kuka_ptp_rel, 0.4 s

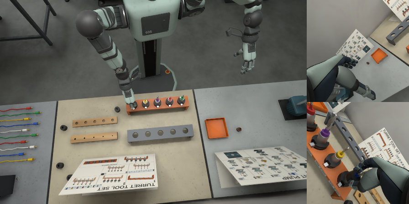R joints 138 13 8 136 12 34 -5, 428 -204 146, -1 0 -100, 100 1 -1, 27, tips 13 20 104, 20 59 105, 5 60 105, -8 36 47. L joints 156 -14 -59 124 -56 -11 -15, 430 345 354, 0 0 -100, -100 0 0, 81, tips 13 10 103, 18 -89 104, 3 -89 105, -11 -90 102. Torso joints 760. Base. Camera 785 -162 1087, -33 7 -94, 23 97 0

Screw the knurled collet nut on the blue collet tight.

R: PTP_REL {A1 -4.29, A2 -11.97, A3 14.26, A4 -4.41, A5 30.44, A6 -16.04, A7 54.08}
R: GRIP(11.8)
R: SET_thumb({thumb_x 0.5, thumb_y 2.6, thumb_z -0.9})
R: SET_middle({middle_x 0.2, middle_y -1.6, middle_z -0.1})
L: PTP_REL {A1 0.06, A2 -0.01, A3 -0.04, A4 0.01, A5 -0.02, A6 -0.06, A7 -0.01}
